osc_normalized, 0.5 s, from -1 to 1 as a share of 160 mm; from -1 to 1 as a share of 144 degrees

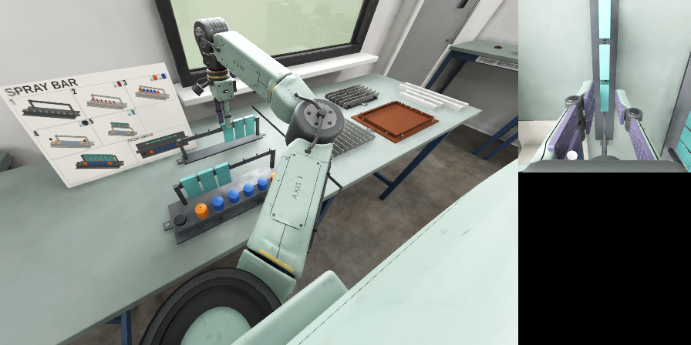R 765 -215 112, -1 0 -100, -100 2 1, 28. Base. Camera 224 -40 452, 58 -34 -74, -50 -87 0

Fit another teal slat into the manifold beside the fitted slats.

[0.000, 0.001, -0.021, 0.000, 0.000, 0.000, 1.00, 0.000, 0.000, 0.000]
